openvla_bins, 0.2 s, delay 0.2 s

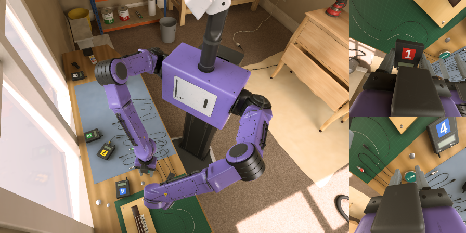R -138 279 1020, -6 70 71, -99 -12 2, 40. L -42 362 922, 13 40 91, -73 -58 36, 64. Base. Camera 1860, 5 -56 -82

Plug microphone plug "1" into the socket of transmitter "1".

128 128 128 128 128 128 108 127 128 128 128 128 128 148 124 128 148
